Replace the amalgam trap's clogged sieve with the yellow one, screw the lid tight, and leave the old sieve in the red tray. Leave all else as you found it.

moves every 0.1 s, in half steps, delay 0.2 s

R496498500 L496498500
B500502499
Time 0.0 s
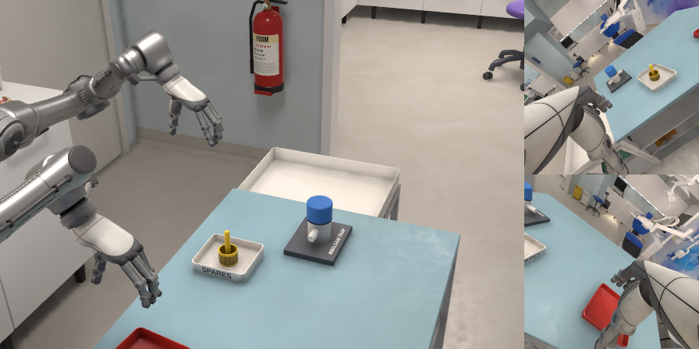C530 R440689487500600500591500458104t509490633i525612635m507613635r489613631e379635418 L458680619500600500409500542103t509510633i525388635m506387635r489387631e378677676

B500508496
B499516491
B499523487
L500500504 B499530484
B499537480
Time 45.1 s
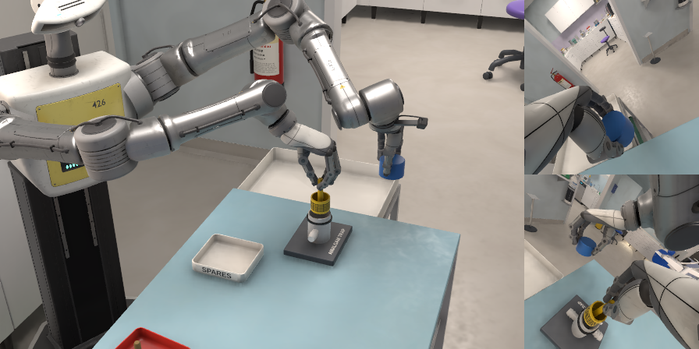C530 R534683566510599498597490478002t517540634i525557635m507561635r489555631e427641530 L577687591500600500470500405049t513482634i525415635m507417635r489423631e518610635

R498522502t499509497 Lt502453483
R496528502t499509497 Lt502453483
R496536502t499509497 Lt502453483
R498542502t499509497 Lt502453483
R498542502t499509497 Lt502453483
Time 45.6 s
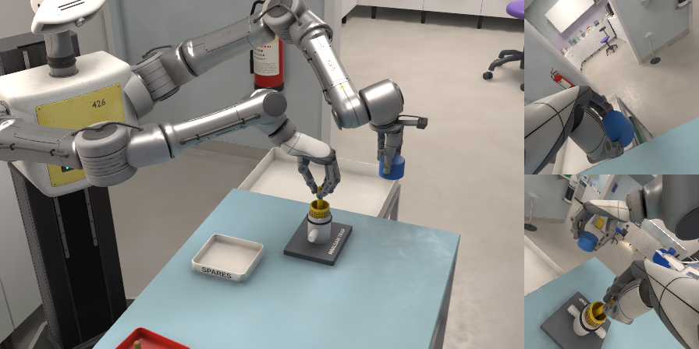C530 R534688566510599498597490478002t517541634i524558635m507561635r489555631e427644529 L577687591500600500470500405049t513482634i525415635m507417635r489423631e518610635

R496534502t499509497 Lt502453483
R496522502t499509497 Lt502453483
R496514500t499508498m500495498 Lt502453483
R496508500t500503499i500499499m500498499 Lt502453483
Rt500499500i500501500m500501500 Lt502453483
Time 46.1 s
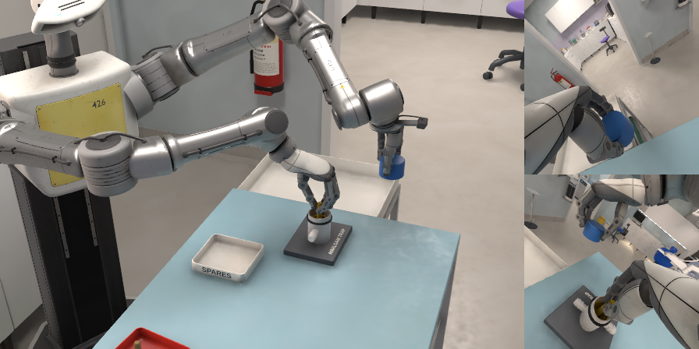C530 R534699566510599498597490478003t517540634i524558635m507561635r489555631e428649529 L577687591500600500470500405049t513482634i525415635m507417635r489423631e518610635

Rr500501500 Lt502453483
Rt500499500i500501500m500501500r500502500 Lt502453483
R498500500t500499500i500501500m500501500r500502500 Lt502453483
Rt500498500i500503500m500503500r500503500e504512504 Lt502453483
Rt499494500i500508500m500506500r500507500 Lt502453483
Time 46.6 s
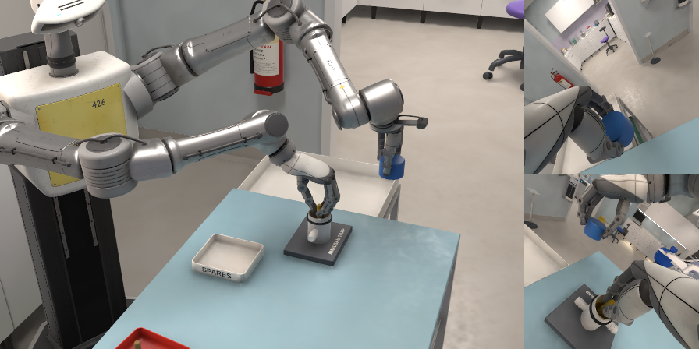C530 R534700566510599498597490478006t517538634i525559635m507562635r489555631e428649529 L577687591500600500470500405049t513482634i525415635m507417635r489423631e518610635

Rt499495500m500504500r500510500 Lt502453483
Rt500497500r500509500 Lt502453483
Lt502453483
R496496502 Lt502453483
R496496504 Lt502453483
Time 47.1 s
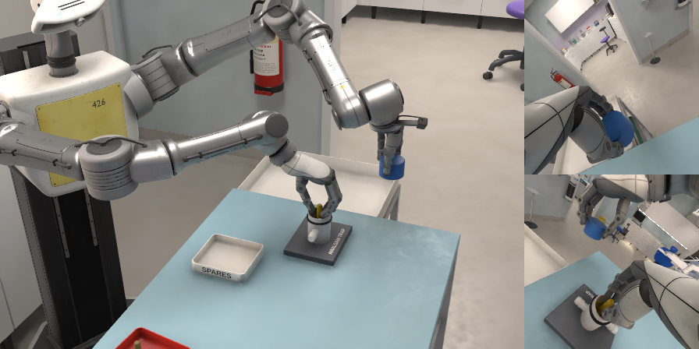C530 R534700566510599498597490478018t516533634i525567635m507567635r489565631e428650529 L577687591500600500470500405049t513482634i525415635m507417635r489423631e518610635

Lt502453483
Lt502453483
Lt502453483
Lt502453483i497531492
R496492500 L492496497t502453483
R496482500 L481496492t502453483
R494466499t500497500i500503500m500504500r500504500 L464496484t502453483
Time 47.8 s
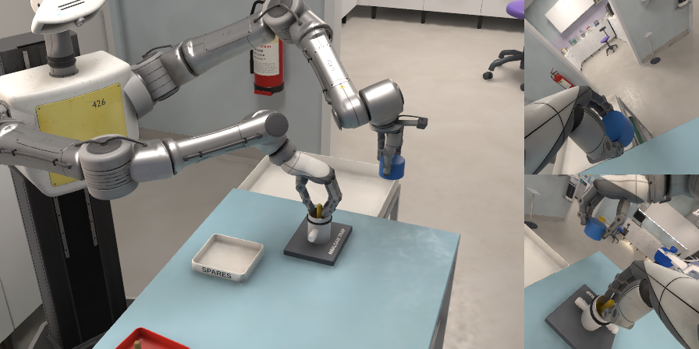C530 R534700566510599498597490478018t516533634i525567635m507567635r489568631e428650529 L577687591500600500470500405049t513482634i526415635m507417635r489423631e518610635

R487444495t499494500i500507501m500507500r500507500 L443496472t502453483
R469440485500502500500t499491500i500510501m500510500r500510500 L424496462t502453483
R441456470500506500500t498490500i500511500m500511500r500510500 L412496454t502453483e483484470
R422476457500508500500t498489500i500511500m500511500r500511500 L409496452t502453483e480482464
R415488453500508500500t498489500i500511500m500511500r500511500 L407496450t502453483
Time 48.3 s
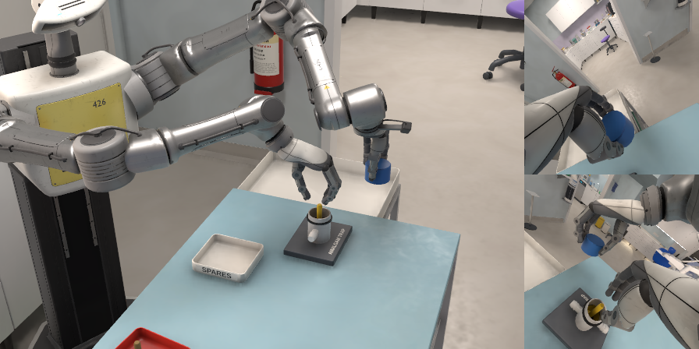C530 R531690565510599498597490478031t515527634i525574636m507574635r489575631e426644526 L566687585500600500470500405049t513482634i526415636m507417635r489423631e516607633

R415492453500508502500i500507500e444496438 L409496452t502453483
R414492455500508502500e440502439 L412500454t502453483
R414492455500508502500 L424512460t502453483
R415494453500508502500 L443532470t502453483
R418494455500508502500 L465544484t502453483
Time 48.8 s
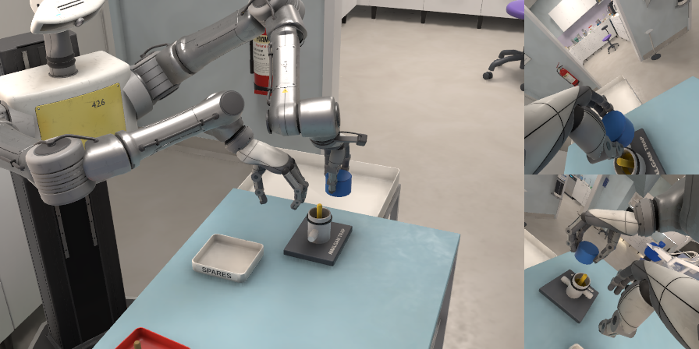C530 R512686554511599497595489471058t513514634i525588636m507589635r489589631e410641508 L544687572501600500470500405049t513482634i526415636m507417635r489423631e510602625

R426494460500508502500 L487538493t502453483
R437494467500506502500 L496524500t502453483
R456496477502504502500 L496508502t502453483
R475498489 Lt502453483
R488500497 Lt502453483
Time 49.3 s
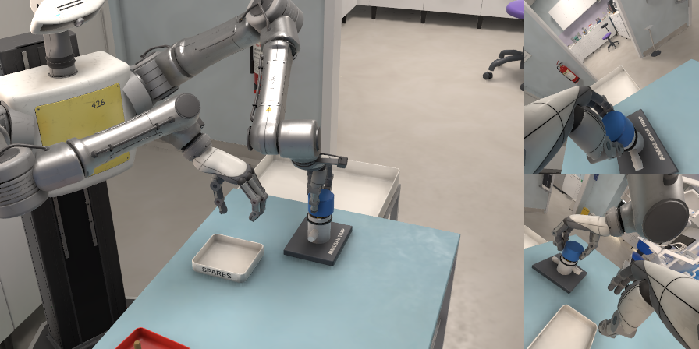C530 R489684541511599496593488464059t512513634i525588636m507589635r489589631e393638496 L534696567500600500470500405049t513482634i526415636m507417635r489423631e509605618

Lt502453483
R498498500 Lt502453483
Lt502453483
Lt502453483
L496502502t502453483e493498487
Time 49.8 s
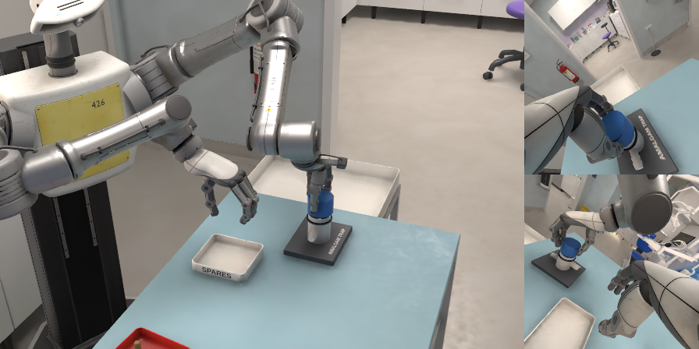C530 R486684539510599497592490463059t512513634i525588636m507589635r489589631e390638494 L534696567500600500470500405049t513482634i526415636m507417635r489423631e510605618

L496506502t502453483e492498485
L496506500t502453483e496504485
L498506500t502453483e499506488
L498508502t502453483e499506488
L498506502500518500500t502453483
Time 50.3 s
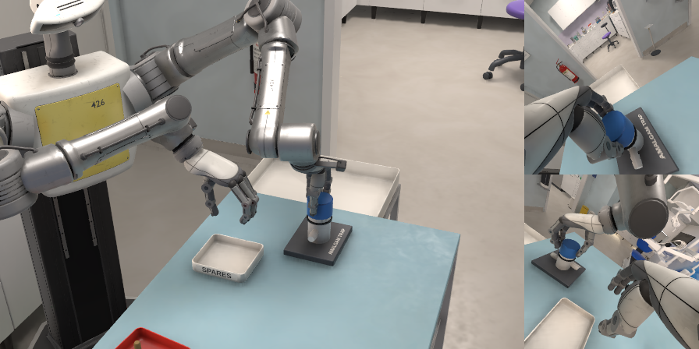C530 R486684539510599497592490463059t512513634i525588636m507589635r489589631e390638494 L533698567500600500470500405049t513482634i526415636m507417635r489423631e508604617

L500502502500554500500t502453483
L502502502500584500500t502453483
L502502500498600500500t502453483e525502567
L502502498498608502500t502453483e548530596
L502502498498612502500t502453483
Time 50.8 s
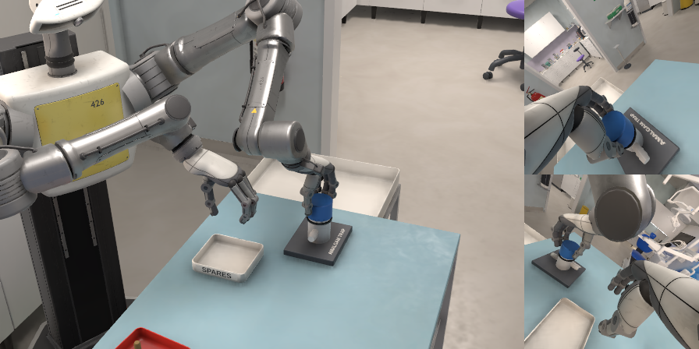C530 R486684539510599497592489463059t512513634i525588636m507589635r489589631e390638494 L533699567500600501431501428049t513482634i526415635m507417635r489423631e509602622

L500502496498612500500t502453483
L498502496498610500500t502453483e530540614
L498500496498610502500t502453483e529556622
L498500496498612502500t502453483
L496500496498610502500t502453483
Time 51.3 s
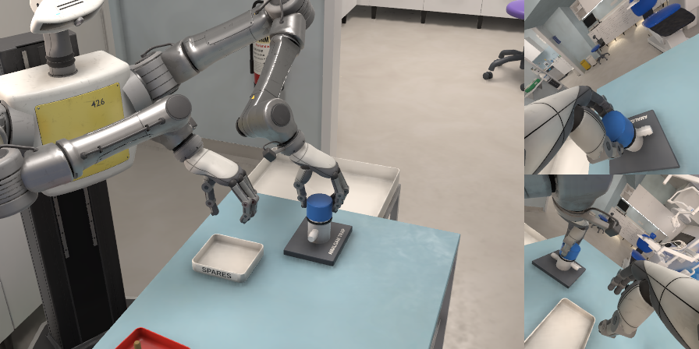C530 R486684539510599496592489463059t512513634i525588636m507589635r489589631e390638494 L534699567501600501401501512049t513482634i526415635m506417635r489423631e519610650

L494500495498606502500t502453483e493512566
L492500495498598502500t502453483
L492500497500582502500t502453483
L492500499500568502500t502453483
L492500499500564502500t502453483e503502486
